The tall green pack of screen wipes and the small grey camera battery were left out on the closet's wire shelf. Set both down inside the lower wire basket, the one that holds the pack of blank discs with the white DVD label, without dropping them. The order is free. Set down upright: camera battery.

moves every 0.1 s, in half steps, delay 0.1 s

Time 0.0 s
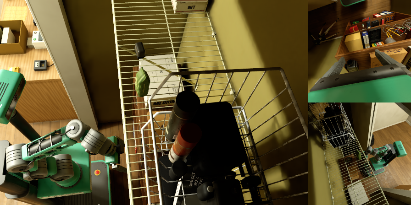C563 R492793326544590501489504599110e384769318

hold
R501494502497494499500
R501486506496486495500
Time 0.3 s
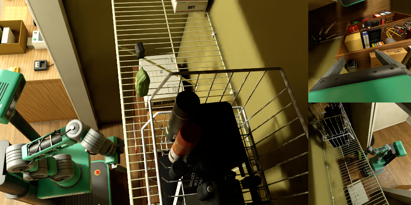C563 R492793326544590501489504599110e384769318

R499472513492472493500
R496456521486458489500
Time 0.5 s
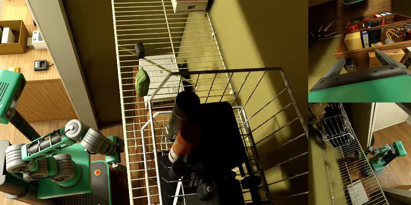C563 R493792327545589502482507598110e384769317

R496444526483448486500
R495440528480444485500
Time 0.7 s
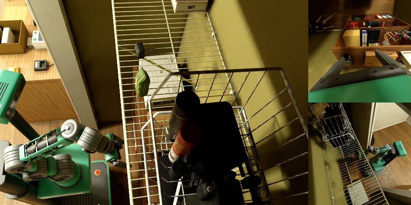C563 R492787329548587505466514593110e382770317

R493438527477444484500
R493438529477444482500
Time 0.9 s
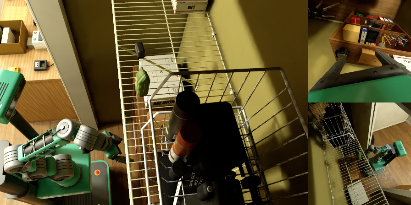C563 R492780332552585508449523583110e382770317

R492438530476444480500
R490438531476444480500
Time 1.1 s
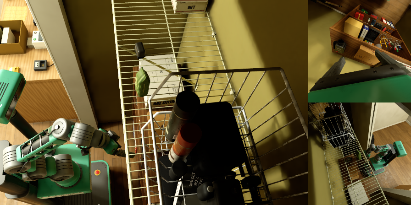C563 R491774335555583512435533569110e381770317

R489440529473446479500
R490440531473446479500
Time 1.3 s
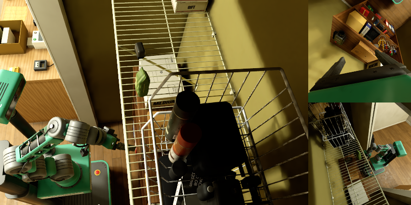C563 R490767338558580516426544551110e381771316

R488442532471448480500
R488442532470448478500
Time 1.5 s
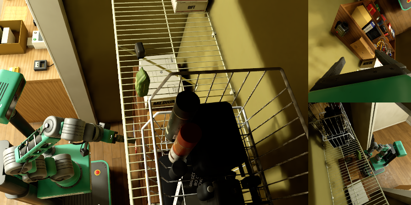C563 R489761341561577519422554531110e382771315

R487442530470448476500
R486444533470450476500
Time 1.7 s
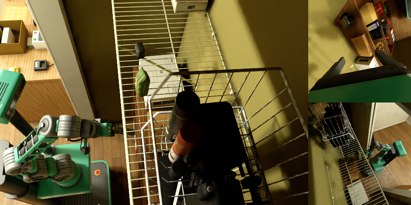C563 R488755344563574522423563510110e382770315

R486446533470450476500
R484448532470450476500
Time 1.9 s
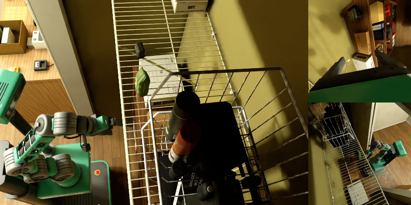C563 R486750347565572525429569488110e383770315

R483448530469452475500
R483448530467452475500
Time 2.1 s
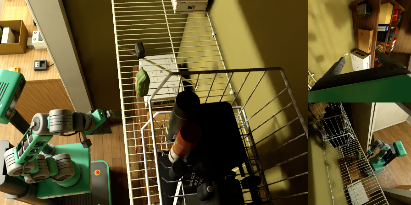C563 R485744350566569529439572468110e384769314

R481450531466452474500
R481452531466452474500
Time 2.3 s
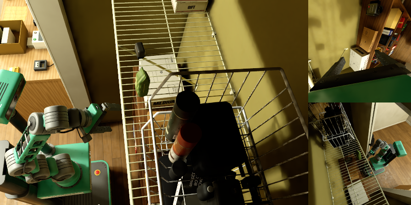C563 R483739353567567532453572449110e385768314

R478452530467454471500
R479452531467454471500
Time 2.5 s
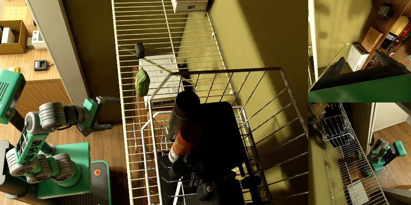C563 R481734356568564535470569434110e387768314

R479452531466456469500
R479454531466456469500
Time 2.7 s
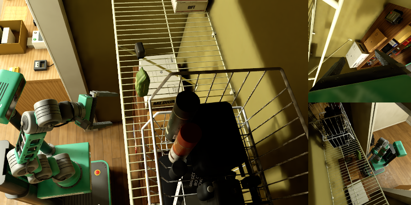C563 R478729360569561539489562422110e388767314

R476454530466456469500
R476456530466456469500
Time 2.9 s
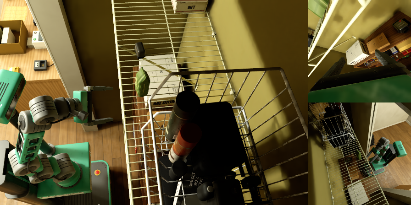C563 R476724363569559542508552415110e390767314

R476458530467458466500
R476458530469458466500
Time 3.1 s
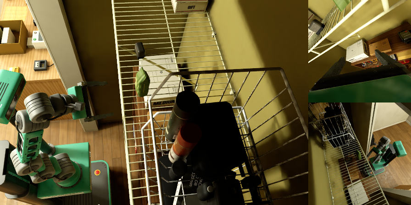C563 R474719366569556546527539412110e392766315

R476460530469460466500
R478464530470464467500
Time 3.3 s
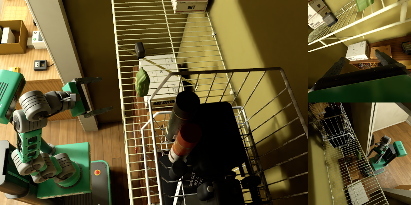C563 R471715369569553550544524414110e394765315

R482472523476472471500
R487478515484480479500
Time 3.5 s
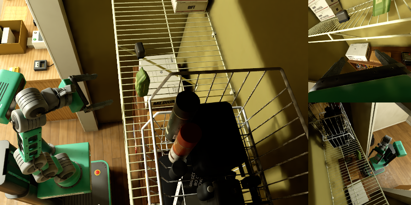C563 R469711372569550553556509418110e396764316

R493488508491488489500
R497496503
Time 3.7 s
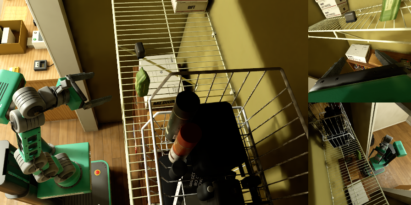C563 R468710373569549554562501421110e397764316

hold
hold
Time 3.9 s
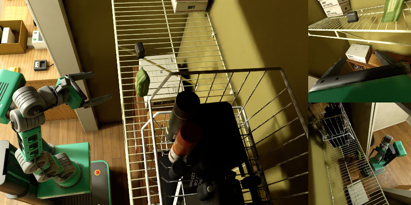C563 R468710373568549554563499422110e398764317

hold
hold
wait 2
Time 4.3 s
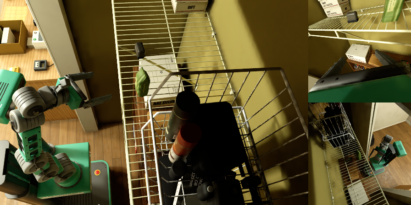C563 R467709373568549555563500422110e397764317

R500496500
R500484500e503486501
R500470500e500470500
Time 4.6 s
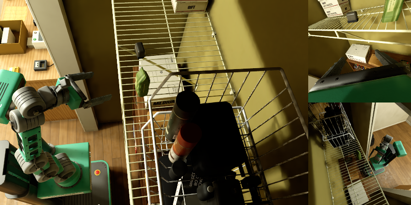C563 R467709373568549555563500422110e398764317

R500456500e506460504
R500450500e515456513
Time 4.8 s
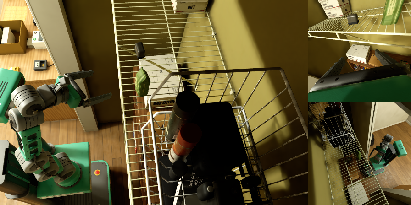C563 R467706373568549555563500422110e398761317

R503454501e510458508
R503458501e503460501
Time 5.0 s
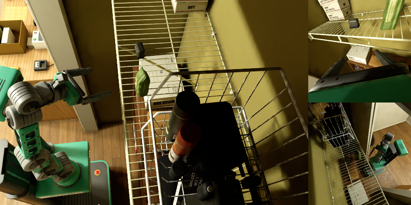C563 R467701373568549555563500422110e400757318

R499458498e499460498
R500456500e503458501
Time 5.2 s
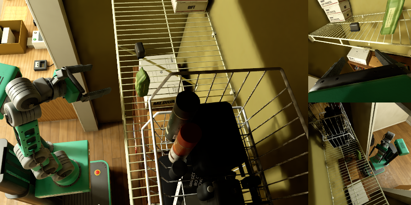C563 R468696373568549555563500422110e400752319

R500458500e500458500
R500460500e496460495
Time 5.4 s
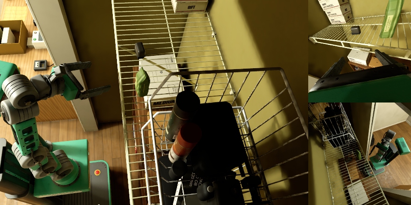C563 R468692373568549555563500422110e401748319

R499458498e497460497
R500458500e499460498
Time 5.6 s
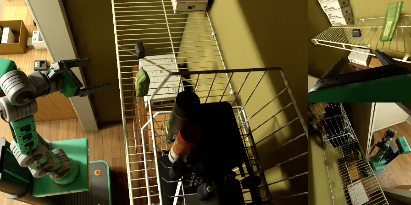C563 R468688373568549555563500422110e400743319

R501462502e493460494
R500472500e480466485
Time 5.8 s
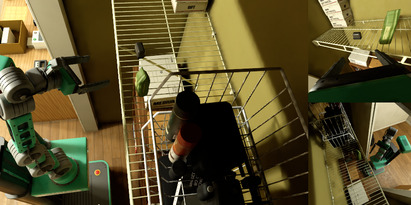C563 R467683373568549555563500422110e400739319

R499486498
hold
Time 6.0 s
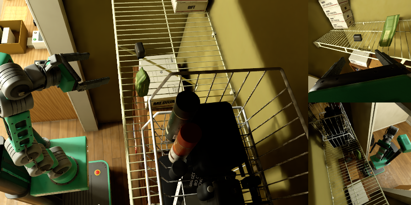C563 R468680373568549555563500422110e399735318

hold
hold
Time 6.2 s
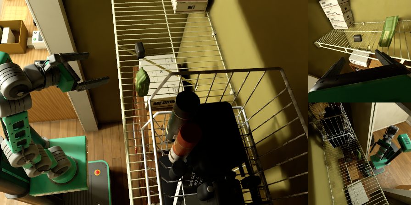C563 R467680373568549555563500422110e398734317

hold
R510500508503500497474
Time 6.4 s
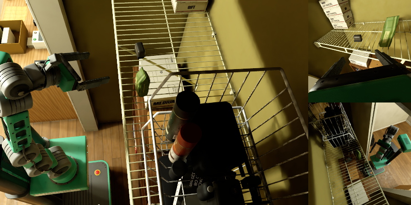C563 R468680373568549555563500422110e398734317

R528504523505500496500
R545508537506500493500
